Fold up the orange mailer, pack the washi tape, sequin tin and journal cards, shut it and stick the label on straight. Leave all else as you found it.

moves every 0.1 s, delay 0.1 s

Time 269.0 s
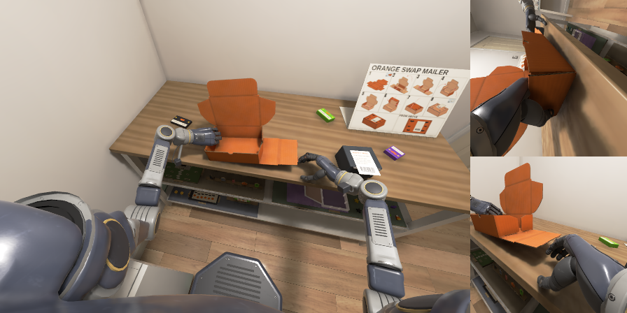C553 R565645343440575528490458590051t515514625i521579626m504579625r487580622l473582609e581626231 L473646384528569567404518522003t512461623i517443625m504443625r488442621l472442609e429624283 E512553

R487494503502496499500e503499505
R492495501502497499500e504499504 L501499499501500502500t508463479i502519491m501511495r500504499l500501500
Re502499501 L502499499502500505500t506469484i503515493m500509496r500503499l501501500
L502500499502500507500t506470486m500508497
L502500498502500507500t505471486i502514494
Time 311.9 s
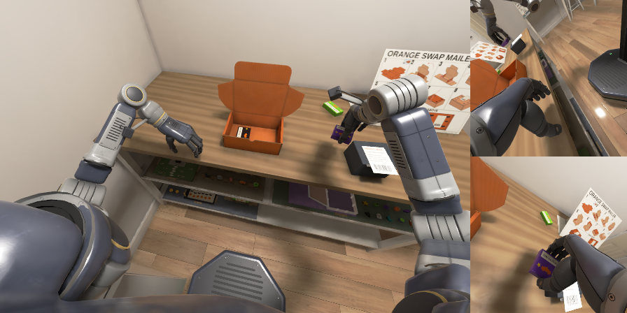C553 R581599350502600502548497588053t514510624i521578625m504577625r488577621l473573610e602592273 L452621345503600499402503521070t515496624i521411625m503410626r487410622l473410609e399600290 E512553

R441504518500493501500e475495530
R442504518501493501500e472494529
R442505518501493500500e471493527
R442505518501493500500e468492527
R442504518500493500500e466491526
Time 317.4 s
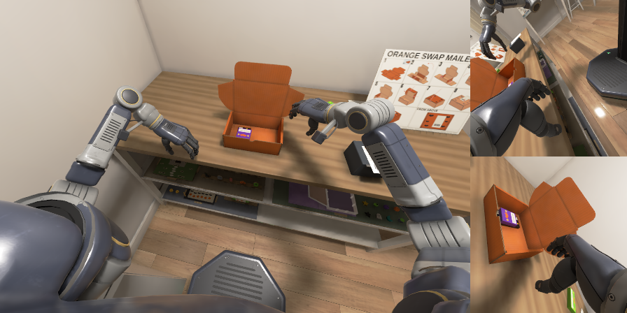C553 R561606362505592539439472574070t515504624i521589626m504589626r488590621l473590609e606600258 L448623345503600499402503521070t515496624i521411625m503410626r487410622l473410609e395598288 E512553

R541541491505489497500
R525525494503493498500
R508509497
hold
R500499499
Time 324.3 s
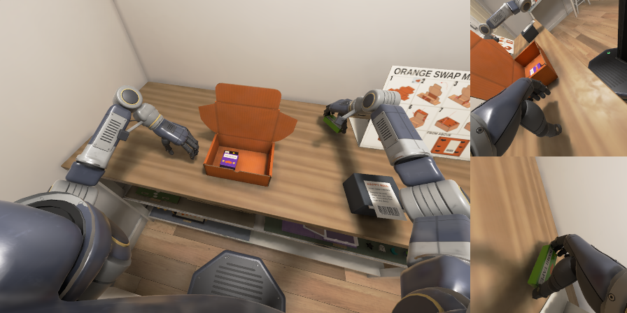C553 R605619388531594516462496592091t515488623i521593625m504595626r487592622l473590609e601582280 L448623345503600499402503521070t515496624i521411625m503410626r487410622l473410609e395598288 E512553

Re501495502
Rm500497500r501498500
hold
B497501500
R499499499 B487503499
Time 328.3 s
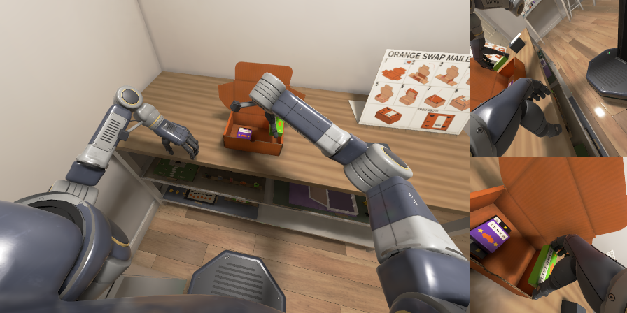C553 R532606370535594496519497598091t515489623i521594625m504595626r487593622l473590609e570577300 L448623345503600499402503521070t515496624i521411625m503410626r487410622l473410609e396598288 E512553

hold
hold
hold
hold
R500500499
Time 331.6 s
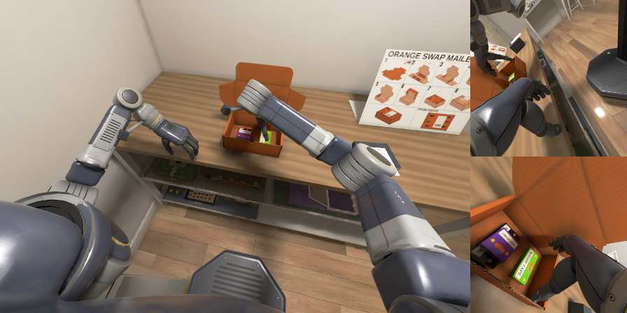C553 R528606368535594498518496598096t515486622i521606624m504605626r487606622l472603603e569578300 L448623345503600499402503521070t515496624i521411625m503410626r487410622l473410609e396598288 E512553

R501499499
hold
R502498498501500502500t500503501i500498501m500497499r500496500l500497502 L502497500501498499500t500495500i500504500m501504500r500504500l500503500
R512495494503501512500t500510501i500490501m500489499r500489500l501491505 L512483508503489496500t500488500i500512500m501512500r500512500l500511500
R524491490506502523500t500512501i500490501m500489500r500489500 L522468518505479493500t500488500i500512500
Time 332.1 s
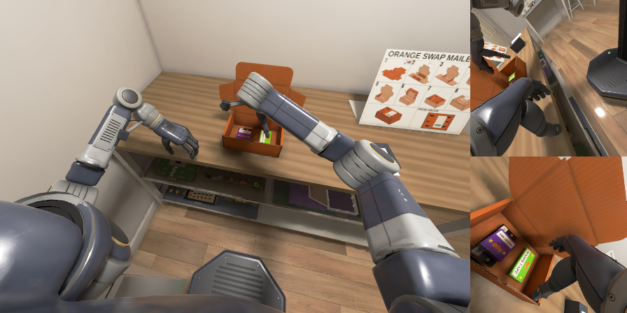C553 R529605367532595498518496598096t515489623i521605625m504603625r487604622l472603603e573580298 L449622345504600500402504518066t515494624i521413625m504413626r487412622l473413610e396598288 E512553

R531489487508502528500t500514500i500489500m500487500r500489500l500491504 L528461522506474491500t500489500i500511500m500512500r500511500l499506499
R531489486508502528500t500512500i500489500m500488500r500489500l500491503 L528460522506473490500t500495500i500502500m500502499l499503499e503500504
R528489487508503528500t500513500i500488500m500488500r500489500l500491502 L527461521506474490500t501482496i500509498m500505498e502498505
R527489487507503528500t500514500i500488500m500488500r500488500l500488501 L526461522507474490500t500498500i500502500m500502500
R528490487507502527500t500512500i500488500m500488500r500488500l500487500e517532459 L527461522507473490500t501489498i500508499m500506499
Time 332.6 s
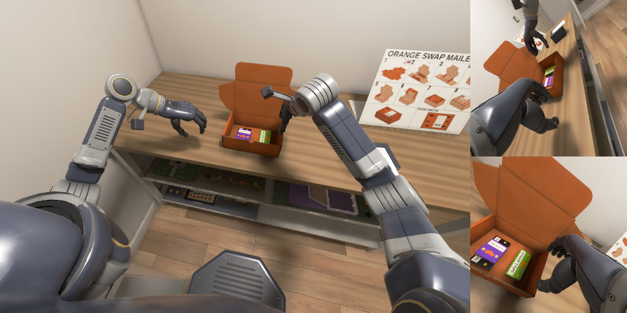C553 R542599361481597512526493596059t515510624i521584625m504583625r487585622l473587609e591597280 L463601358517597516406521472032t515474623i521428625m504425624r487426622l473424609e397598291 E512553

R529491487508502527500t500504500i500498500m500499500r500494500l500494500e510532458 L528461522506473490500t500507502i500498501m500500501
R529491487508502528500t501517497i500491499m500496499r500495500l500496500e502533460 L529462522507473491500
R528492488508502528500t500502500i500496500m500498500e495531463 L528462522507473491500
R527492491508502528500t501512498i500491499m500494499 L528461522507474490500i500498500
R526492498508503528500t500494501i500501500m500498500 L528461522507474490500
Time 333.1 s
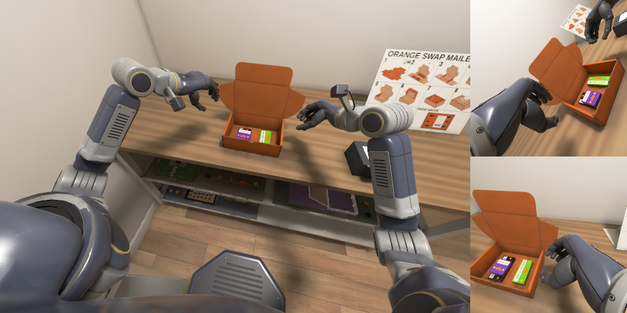C553 R555594356437572527533493594034t515525623i521573625m504574625r487574622l473576609e591614259 L478580372521591537436541435037t515479625i521427625m504426625r487426622l472424609e403592302 E512553

R525492518507503527500i500502500 L529462522507473491500
R523490539507502527500m500501501 L530463523507474491500
R521490549508502528500 L538470526505481493500
R519491547508502526500 L546478529503489496500
R511494529505502516500 L549481530502492498500e548472525
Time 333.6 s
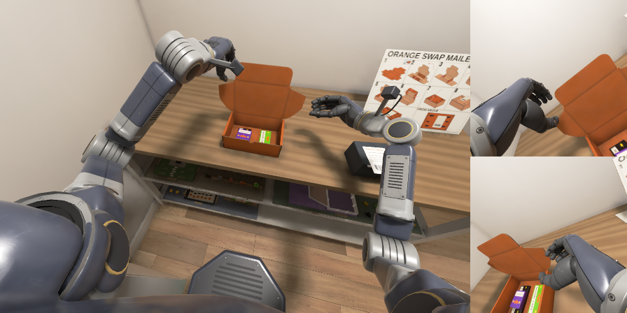C553 R567587372411527538539499592038t515521624i521574625m504574625r487574622l473576609e587614264 L496561386516583553474555421038t515480625i521427625m504426625r487426622l472424609e424580320 E512553

R503496509 L546483527502493499500e546472519
L528489515
L509496504
hold
hold
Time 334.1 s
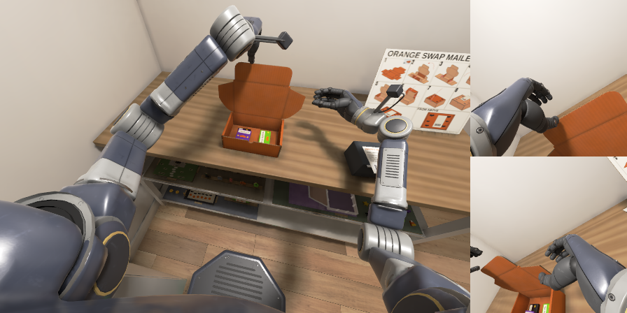C553 R569586377410517540540500592038t515521624i521574625m504574625r487574622l473576609e586614265 L512555395513582556480557420038t515480625i521427625m504426625r487426622l472424609e437572325 E512553

hold
hold
R499499499
R498499498
hold
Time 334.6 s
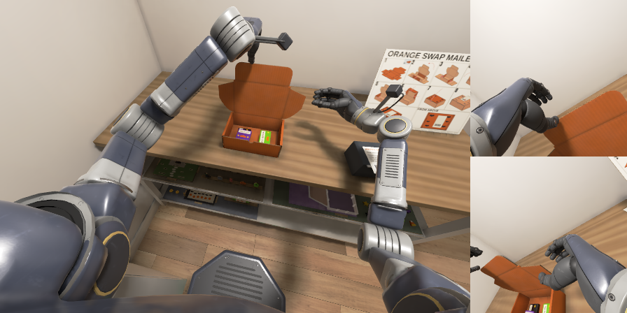C553 R569586377410517540540500592038t515521624i521574625m504574625r487574622l473576609e586614265 L512556395513582556480557420038t515480625i521427625m504426625r487426622l472424609e437572325 E512553

R499499499
hold
hold
Le504507499
Le514516498
Le520522497
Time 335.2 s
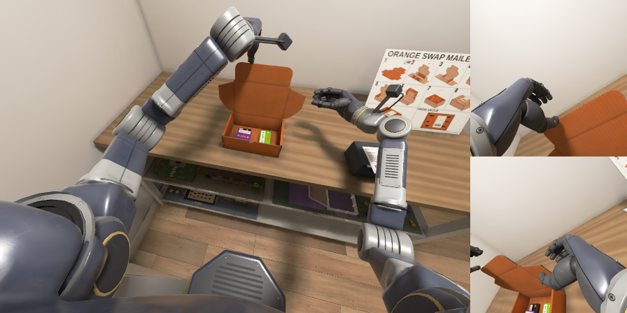C553 R569586377410518540540500592038t515521624i521574625m504574625r487574622l473576609e586614265 L512556395513582556480557420038t515480625i521427625m504426625r487426622l472424609e439575325 E512553

Le522522496
L499499499e523522494
Le524519493
Le517513495
hold
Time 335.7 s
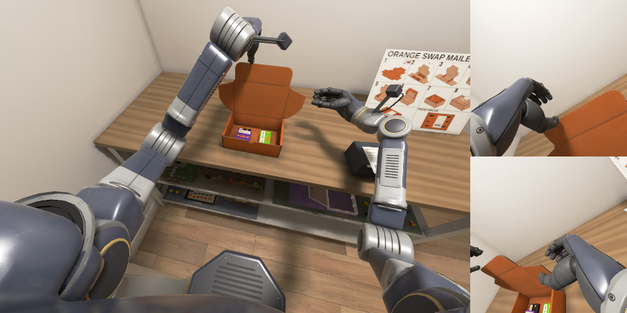C553 R569586377410517540540500592038t515521624i521574625m504574625r487574622l473576609e586614265 L512556395513582555480557420038t515480625i521427625m504426625r487426622l472424609e451585322 E512553

hold
hold
hold
Re505497499
Re511494496
Re516492494
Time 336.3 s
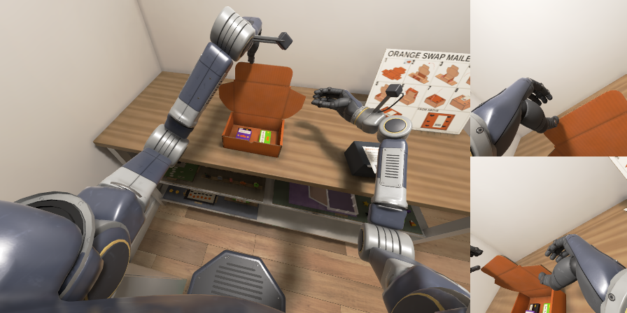C553 R569586377410518540540500592038t515521624i521574625m504574625r487574622l473576609e588613264 L512555395513582556480557420038t515480625i521427625m504426625r487426622l472424609e451585322 E512553

Re517491494
Re517490494
Re517489495
L499500499
hold
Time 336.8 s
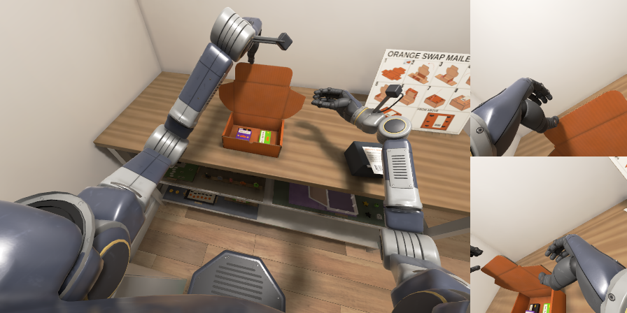C553 R569586377410518540540500592038t515521624i521574625m504574625r487574622l473576609e596609261 L512556395513582556480557420038t515480625i521427625m504426625r487426622l472424609e451585322 E512553

hold
R497500500m500499500r500499500l500499500 L499501499t500498500i500501500m500501500r500501500l500502500
R488501504t500504500i500496500m500495500r500494500l500495500e500498504 L499512497t500494500i500505500m500505500r500506500l500506500
R479503509m500495500 L499524496
R475504511t500504500i500496500m500495500r500494500l500495500 L499531496500500499500t500494500i500505500m500505500r500506500l500505500
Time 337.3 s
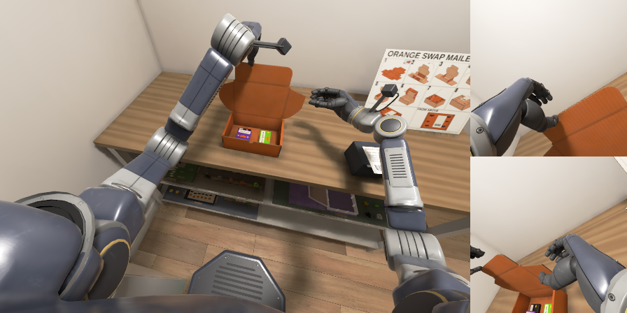C553 R564586379410517539540500592032t515523624i521571625m504570625r487569622l473572609e596608262 L512561395513582556480557420030t515475625i521430625m504430626r487430622l472429609e450589320 E512553

R476504511t500503500i500496500m500495500r500494500l500495500 L499529496t500495500i500505500m500505500r500506500l500505500
R485502506t500503500i500496500m500495500r500494500l500495500 L499517496t500495500i500505500m500505500r500506500l500505500
R495500501t500503500i500496500m500495500r500494500l500495500 L499505497t500495500i500505500m500505500r500506500l500505500
Rt500503500i500496500m500495500r500494500l500495500 Lt500495500i500505500m500506500r500506500l500505500
Rt500504500i500496500m500495500r500494500l500495500 L500499499t500495500i500505500m500506500r500506500l500505500
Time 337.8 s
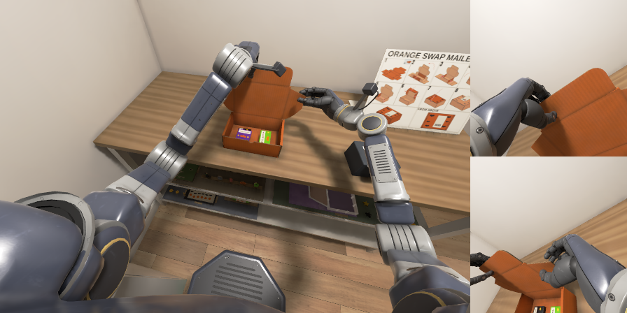C553 R558588382410518540540500592021t516527624i521565625m504562626r487560622l473565609e594608265 L512569393514582556481557420015t516468625i521438625m504438626r487439622l472436609e448596317 E512553

Ri500496500m500494500r500494500l500495500 Lt499495500i500505500m500506500r500506500l500505500
Rt499504500i500496500m500494500r500494500l500495500 Lt500500499i500505500m500506500r500506500l500499500
Rt499504500i500496500m500494500r500494499l500495500 Lt500500499i500505500m500506500r500506500
Rt500504500i500496500m500494499l500495500 Li500506500m500506500
Rt500504500i500495500r500499500l500495500 Lr500502499
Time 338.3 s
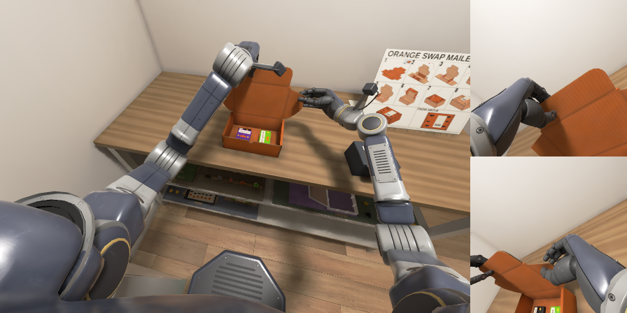C553 R558588382410518540540500592008t515533624i521559625m504553625r487552622l473557609e594608265 L512569394514582555481557420007t515468625i521445626m504447626r487448622l472436609e449596317 E512553

Rt500504500i500495500m500497500l500496500 Lt501487496i499505497m500502498r500503499l500501500
Rt500505500i500495500 Lt502476492i499510495m500503497r501504498
Rt500499500i500495500m500501500 Lt503469487i499512494m500505496
Rt501508497i500497498m500497498r501497499l500496500 L499499499501500500500t503473488i500509496r501506498l501502500
Rt502518493i499493496m501494497r501496498 Lt503474489m500507497r501506497
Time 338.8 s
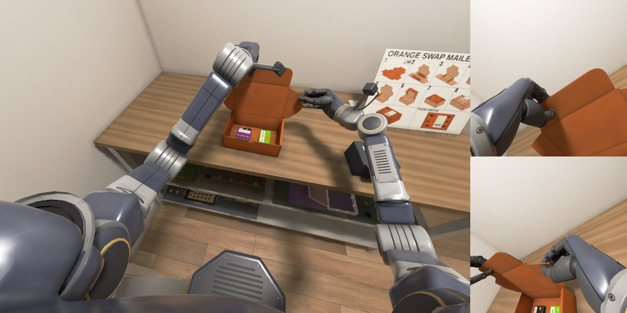C553 R558588382410517540540500592001t515536624i521552625m504552625r487552622l472552609e594608265 L512569393514582555480557420000t515464624i521449624m504449624r487448622l472438609e449596317 E512553

Rt503527488i499489494m501491496r501495498 Li499509496m501507496r501507497
Lm501507496l500501500
Rm500491495l501499499
hold
Rr501495498l501499499
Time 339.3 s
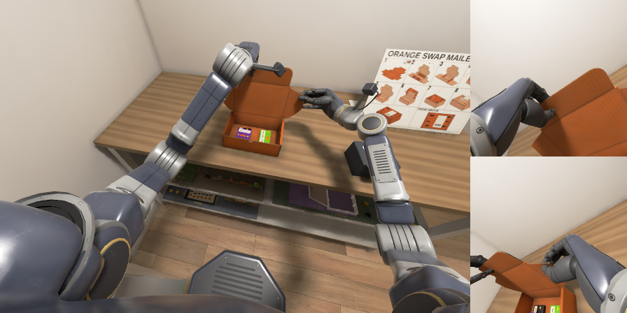C553 R558588382410518540540499592000t515538623i521551624m503551625r487552622l473549609e594608265 L512569393514582556480557420000t515464624i520449624m505449624r487448622l472439609e448596317 E512553

hold
L498498499
Rl500501500
hold
L499498499
hold
L498499498505499498500
L497500494514499496500
L496502491522499495500i500508497r501508496l500501500
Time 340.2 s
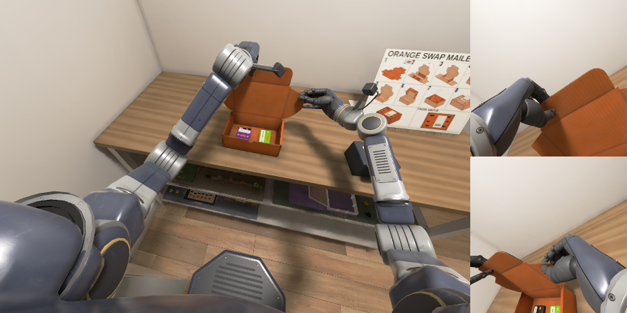C553 R558588382410517540540499592000t515538623i521551624m503551625r488551622l473550609e594608265 L512569393515579560482562423000t515464624i520449624m505449624r487448622l472439609e447600314 E512553

L496502490526499494500
L496503490527500493500
L496504491527500493500
Ri499491496 L496505490526499493500l501503499e501531461
L496507489522499494500e503524465
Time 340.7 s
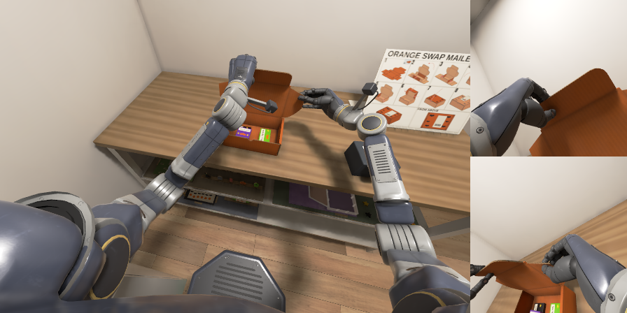C553 R558587382410517540540499592000t515538623i521551624m503551625r488552622l473550609e594608265 L511570390522542588491591459000t515464624i521449624m505449624r487448622l472439609e444619295 E512553

L496509488518500496500e502518470
L497512488514500497500e500513476
L497514490511499497500
Rt503525489i499492496m502490494r501494497 L497516492509499497500r502508496l500501500
L498519495509500497500t502475489i499509496m500509496
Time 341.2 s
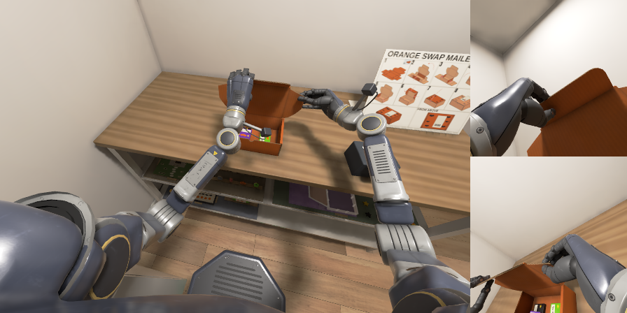C553 R558588382410518539540499592000t515538624i521550624m503551625r488552622l473551609e593609265 L509575385523515596496599485000t516462623i521449624m505449625r487448622l473441609e443626283 E512553

L499521499509500497500
Ri500493497m499491495 L500519501507500497500
L500512501
hold
hold
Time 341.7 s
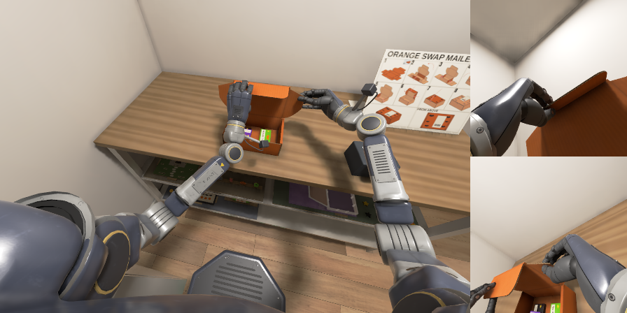C553 R558588383410518539540499592000t515538624i520550624m505551625r488552622l473551609e594609265 L509581384523502597499600498000t516462624i522449624m504449624r487450621l473442609e440626284 E512553

L499499499500500500500
hold
hold
hold
hold
L499499499500500500500
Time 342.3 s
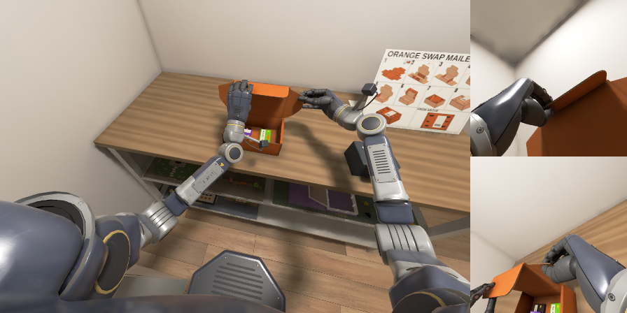C553 R558588383410518539540499592000t515538624i520550624m505551625r488552622l473551609e594608265 L509580384523502597499600499000t516462624i522449624m504450624r487450621l473442609e440626284 E512553

hold
Ri500494498m500490495l501499500
hold
Lt501477491i499507498r501505497
Lt500490496i499503499m500504498r501502499
Lt500501500i500499500m500499500r500499500
Lt500502500i500498500m500498500r500498500l500498500
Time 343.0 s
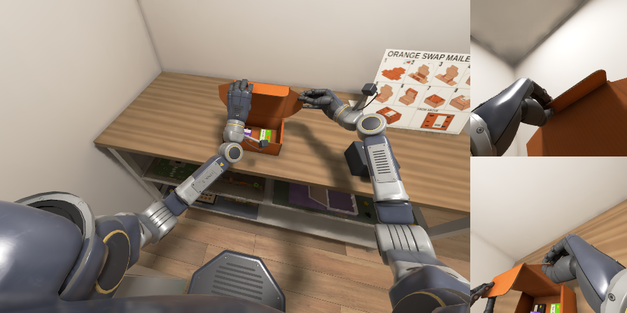C553 R558588383410518539540499592000t515538624i521551624m504551625r488552622l473551609e594609265 L509579384523501597498600499000t515463624i521449624m504449624r488449621l473442609e440625284 E512553

Lt500503500i501497500m500497500r500497500l500496500
Lt500504500i500497500m500497500r500497500l500495500
R500499499 Lt500509500i500490500m500489500r499485501l500491500
Lt500515500i500481499m501482499r499480500l499485500
Lt500512500i500479499m501483498r500483499l500489500
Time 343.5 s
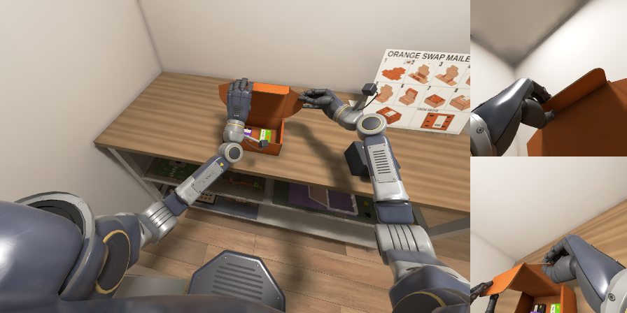C553 R558588383410518540540499592000t515538623i521551624m504551625r488552622l473550609e594608265 L509579384523501597499600499016t515470624i522439625m504439625r487437622l473433609e440625283 E512553

Li499484498m501484498
Rt503524490m501489494r501493496l500498499 Li499496500m500494500r501498500l501499500
Li499504501m499501501r501501500
Li500506502m499505502
Ri500495498r500495498 Lr500501500
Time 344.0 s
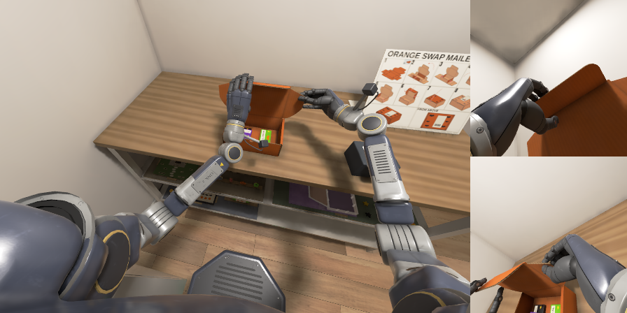C553 R558588382410517540540499592000t515538624i521550624m502550625r488551621l473549608e594608265 L509580384523502597498600498041t515480624i521424625m504424624r488426621l473423609e440625283 E512553

hold
hold
hold
L496502490492500500500
L491504478483500502500l500501501
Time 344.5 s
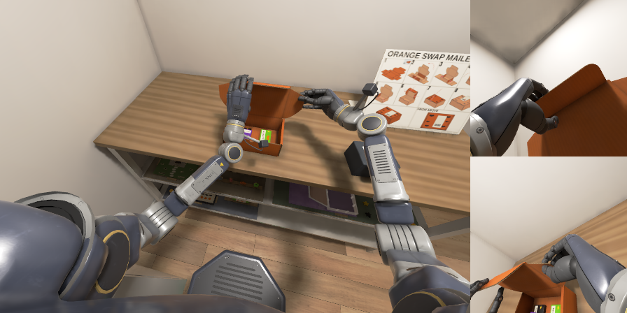C553 R558588382410517540540499592000t515538624i521550624m501550625r487551622l473549608e593609265 L508580382523507597498600494038t515480624i521427626m504426626r488426621l473423609e440627281 E512553

L488502476482501502500l499502501
L487499485486503500500l499501500
Rt504525489m504489493 L487498493487504499500e504503490
L487497496487504498500m500502499r500501500e501501497
L487496497487505498500i500502500l500499500e494498506
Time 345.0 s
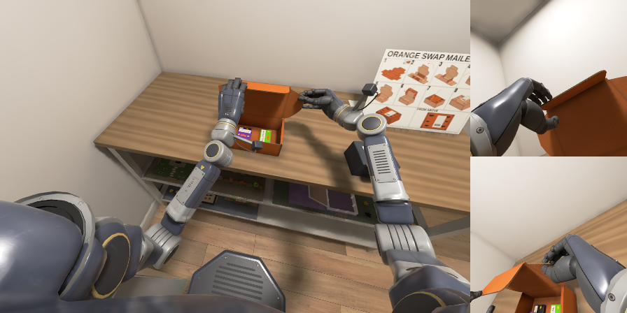C553 R558588383410517539540499592000t516538624i521550624m508550625r487551622l473549608e593609265 L503581375529534590497594466040t515480624i521426626m504425626r488426621l472425609e443631270 E512553

Ri499496498m497492495 L485496500486505497500m500503499
Rl500501501 L486497502485506496500m500503499
L484498503482507496500i500499500m500504499
Rt502523490i499493497m499489494 L480497503478509495500i500499500m500501500
L478496503475511494500
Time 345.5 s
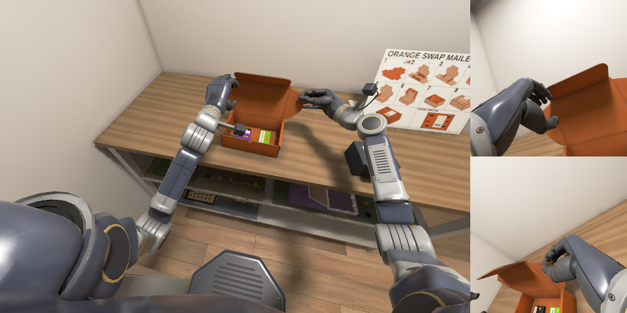C553 R558588383410517540540500592000t515539623i521552625m505551625r487550621l473550609e594608265 L494581376541557571497579438037t515480624i521427626m504428625r488426622l472424609e433626281 E512553

L477495503474512493500m500499501
L476496503473511493500
L476496504473511493500m500499500
L477497507475511491500
L479500515479508485500
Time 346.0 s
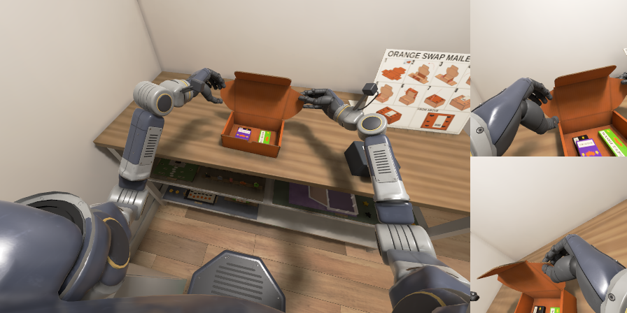C553 R558588383410517540540500592000t515539623i520552625m503551625r487550621l473550609e594608265 L482580378561575527489542410038t515480624i521427626m504427625r488426622l472424609e419611296 E512553

L482504523482505479500
L484507528484503476500
L484508529485502475500
L484509529486502474500
L484510529486502474500
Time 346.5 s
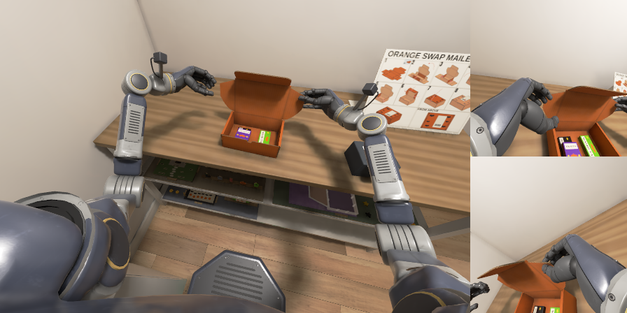C553 R558588382410517540540500592000t515539623i520552625m503551625r487550621l473550609e594608265 L474583392589545502494515401038t515480624i521427626m504427625r488426622l472424609e421608300 E512553

L484510529485502475500
L488508524487502479500e505488514
L494504512493500489500
L498500502498499497500
hold
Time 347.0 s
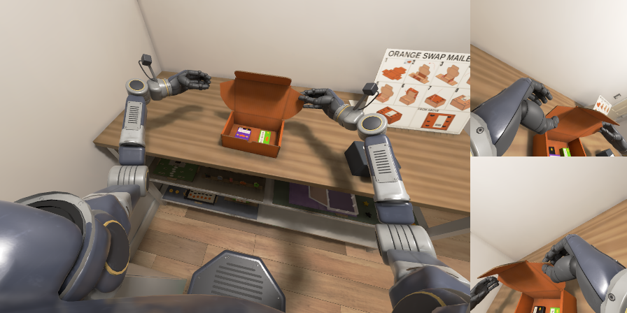C553 R558588382410518540540500592000t515539623i520552625m503551625r487550621l473550609e594608264 L470584401598517494494499400038t515480624i521427626m504427625r488426622l472424609e423605305 E512553

L500500499
hold
hold
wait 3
Rt502522490i500492497m502488493l499499500 L501500498
hold
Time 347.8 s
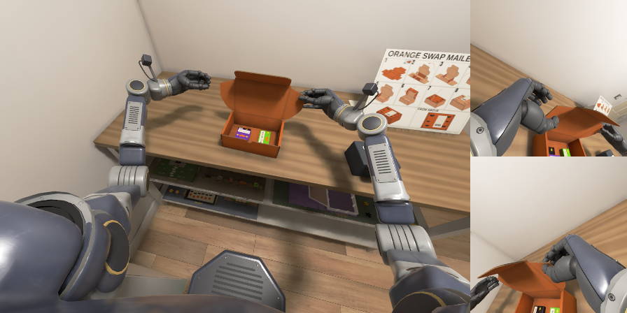C553 R558588382410517540540500592000t515539623i520552625m503551625r487550621l473550609e594608265 L470585401598517494494500400038t515480624i521427626m504427625r488426622l472424609e423605305 E512553

hold
hold
L509500505500503500500t500496501i500506500m500505500r500505500l500505500
L518502510500505500500
L524503507500504500500t500496500i500506500m500505500r500505500l500505500
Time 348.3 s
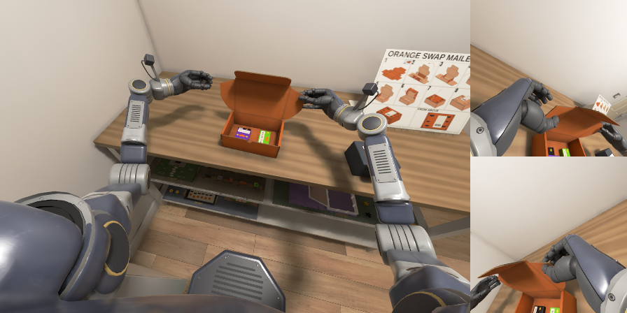C553 R558588382410518540540500592000t515539623i521552625m503551625r487550621l473549609e594608265 L474585404598517490490499401032t515477625i521431626m504430625r488430622l472428609e425602308 E512553

L525503500t500495500i500506500m500505500r500505500l500505500
L525503496t500495500i500506500m500505500r500505500l500505500
L523503495i500506500m500505500r500505500l500505500
L515502497t500495500i500507500m500505500r500505500l500506500
Lt499495500i500506500m500505500r500505500l500506500
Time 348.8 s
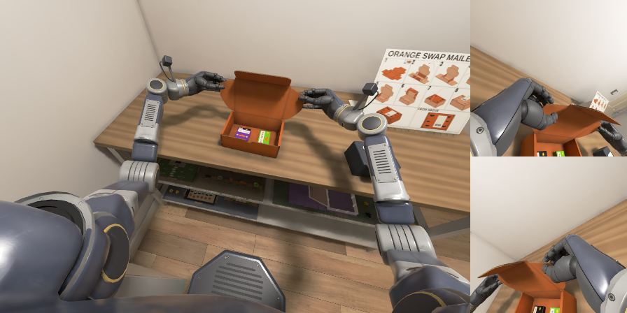C553 R558588382410517540540500592000t515539623i521552625m503551625r487550621l473549609e594608265 L486587403598517489489499401017t516471625i521440626m504438625r488437622l472435609e430604308 E512553

Lt499495500i500507500m500505500r500505500l500506500
Lt500495500i500507499m500505500r500505500l500506500
Lt500495500i500501499m500505500r500505500l500506500
L500499498t500494500m500505500r500505500l500506500
Lt500494500m500505500r500505500
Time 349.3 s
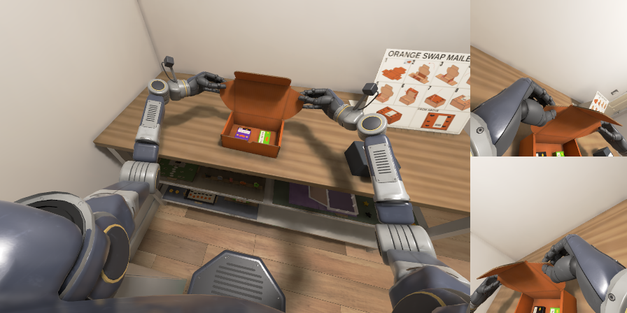C553 R558588382410517540540500592000t515539623i521552625m503551625r487550621l472549609e594608265 L486587403598517489489499401003t515463625i521445625m504445625r488445622l472445610e430604308 E512553

Lt500494500m500504500
Lt500496498i499502499m500501499r500504500l500503500
Lt501489495i499506498m500503497r500502499
R500499498499501500500t501521491i499493497 L500499498500499500500t502482492i499509497m501505497r501504498
R499500496499508500500t500519493i499494498m502489494r501497499 L500500497500493501500t502481492r501504498
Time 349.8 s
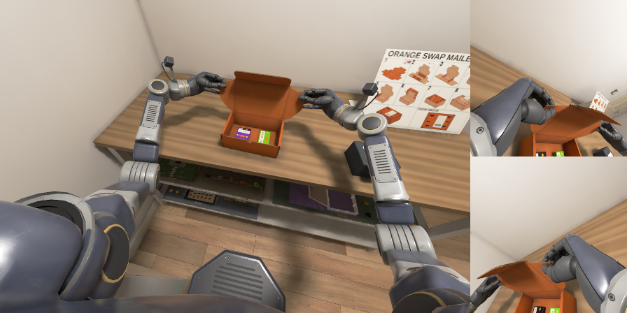C553 R558588382410518540541500591000t515539623i521552625m503551625r487550621l472549609e594608264 L486588403598517489489499401000t515460624i521446625m504447625r487448622l472448610e430604308 E512553

R498500494499515500500t500517493i500495498 L499500495500486501500t502482493r501503499l501501499
R496500492500518500500t500515494i500495498m500490495e497510486 L498500493500482500500
R494499491500518500500t499515494m497492496 L499500492500481499500
R494498492500517500500i499496498m498492495 L499500491500482499500e500518478
R494499493500518501500t500514495m502490494l501500500e457527498 L500500491499483500500
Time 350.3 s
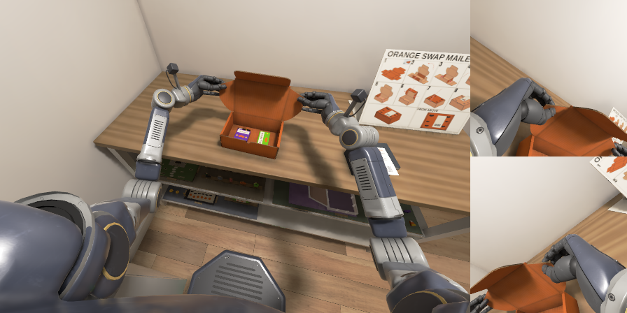C553 R557588380426518565566500575000t515538624i521552625m503551625r487550622l472549609e588616258 L485588401596518520520500402000t516460624i521447625m505447625r488448622l472447609e429616296 E512553

R493500492500520501500e445527499 L501500490499482500500
R492501491500522501500m501491495l501499499e443523499 L503500487500479499500
R490502491499523501500m499492496l501498499e452515500 L503501487500478499500
R487503493499523501500 L503501488499477499500
R485502495499523501500 L502501490499476499500
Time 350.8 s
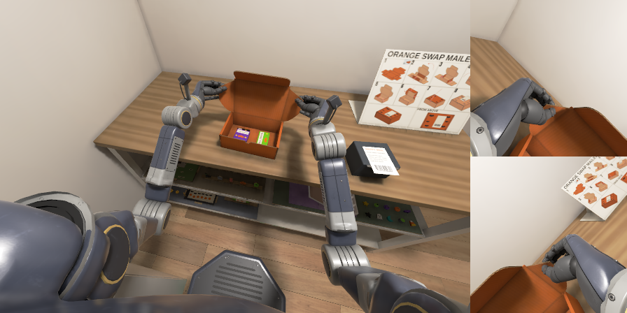C553 R554587377458518589590499543000t515538624i521552624m505551625r487551622l473550609e563626258 L485587397582518555555501417000t515461624i521447625m505448625r488448622l473447610e439625285 E512553

R483502497499524501500 L502502490499475499500
R482502498500525501500 L503502491499475499500e525504494
R481502499500521501500 L504502491499478499500
R478502500500515501500 L505502491499485498500
R477501501500509501500 L508501492499492498500t501482493i500505498r500504498
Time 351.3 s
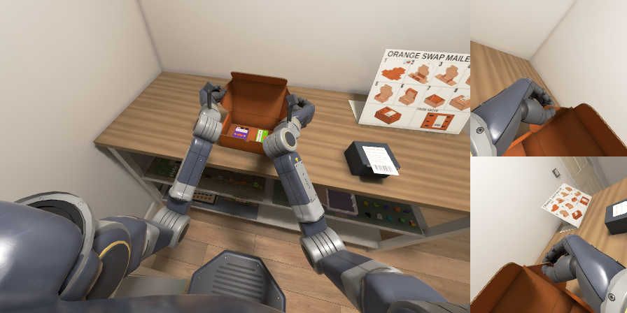C553 R547587376494517598600499506000t515538624i521552624m505551625r487551622l472550609e553623267 L486587392555517582583501444000t515461624i520448624m505447625r488447622l472446610e451627281 E512553

R476501502500504501500 L510500493499496499500
R477502502499501501500i500497499m500490494l501500500 L510501492
R479504500498499501500 L507504491497499500500i500506498
R481507496496498501500 L502508489495499501500
R484512492494498502500 L498513488494500501500
